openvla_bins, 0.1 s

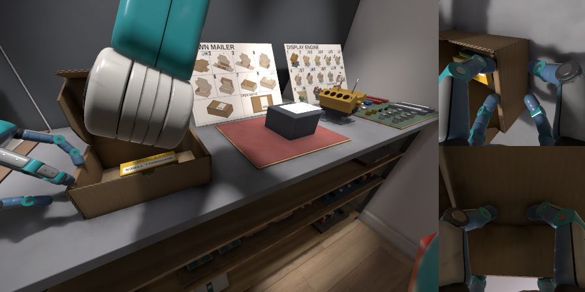R -145 -136 311, -37 -47 80, -67 -47 -58, 46, tips 0 -32 123, 32 0 123, 0 27 122, -27 0 122. L -256 53 257, 56 56 61, -26 82 -52, 52, tips 0 32 123, 33 0 123, 0 -33 124, -32 0 123. Base. Head -35 31. Camera 248, 0 -85 -52

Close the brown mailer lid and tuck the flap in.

129 126 119 115 131 123 120 128 128 128 128 128 128 128 130 129 126 128 129 128 128 128 128 128 128 104 128 128 128 128 128 128 128 128 128 128 128 128 128 128 128 128 128
